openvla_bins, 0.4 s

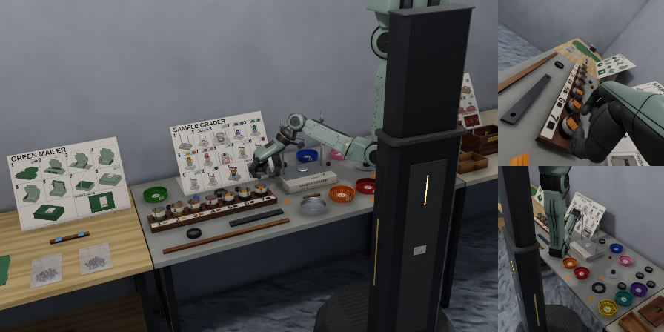R 63 49 1920, -6 91 41, -98 3 -21, 16, tips 22 32 129, 23 81 131, 8 52 90, -14 48 80. Base. Camera 957, -6 -90 -42

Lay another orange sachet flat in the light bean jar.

162 142 113 128 83 97 37 128 128 128 128 128 128 128 128 128 128 128 128 128 128 128
